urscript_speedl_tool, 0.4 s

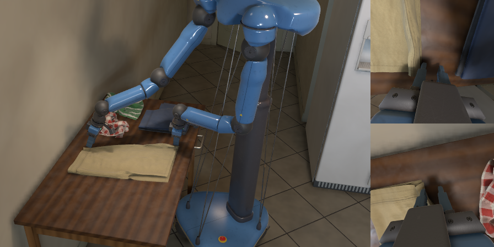R -451 1206 1683, -35 94 2, 16 4 99, 30. L -10 1210 1729, -6 96 28, 20 -27 94, 30. Base. Camera 2041, 1 54 84, 100 -3 0

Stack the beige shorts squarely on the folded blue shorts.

speedl(in_tool([0.006, 0.033, -0.046, -0.08, -0.01, -0.01]), a=5) # right
rq_move(172) # right
speedl(in_tool([-0.001, 0.042, -0.026, -0.12, 0.00, -0.01]), a=5) # left
rq_move(174) # left
set_base([0.000, 0.000, 0.000])
